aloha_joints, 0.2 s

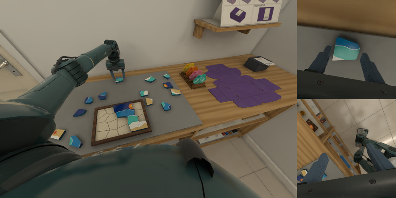R joints 145 75 -108 116 -60 115 -60, 311 -345 337, -1 0 -100, -96 -27 1, 80. L joints 75 35 -67 34 -109 88 25, 606 425 43, 0 0 -100, 47 -88 0, 61. Torso joints 417. Base. Head 19 48. Camera 104 26 483, 63 22 -74, 33 -94 0
[1.306, 0.604, -1.165, 0.590, -1.903, 1.529, 0.438, 0.55, 2.527, 1.306, -1.886, 2.023, -1.053, 2.013, -1.051, 0.73, 0.417, 0.000, 0.000, 0.000, 0.335, 0.839]

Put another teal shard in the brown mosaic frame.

[1.295, 0.597, -1.166, 0.575, -1.902, 1.512, 0.432, 0.55, 2.527, 1.307, -1.886, 2.023, -1.053, 2.014, -1.051, 0.73, 0.417, 0.000, 0.000, 0.000, 0.334, 0.838]
